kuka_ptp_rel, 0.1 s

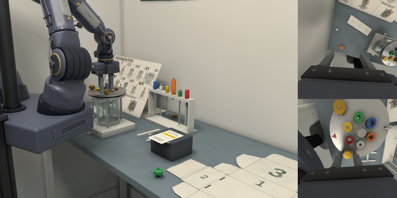R joints 106 -48 106 129 39 44 -92, 325 -143 964, 0 0 -100, 91 -41 0, 32. L joints -18 23 -9 95 -18 66 10, 462 186 1072, 0 0 -100, -13 -99 0, 82. Torso joints 567. Base. Camera -710 -932 1290, 84 47 -27, 49 -87 0

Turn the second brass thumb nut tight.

R: GRIP(0.3)
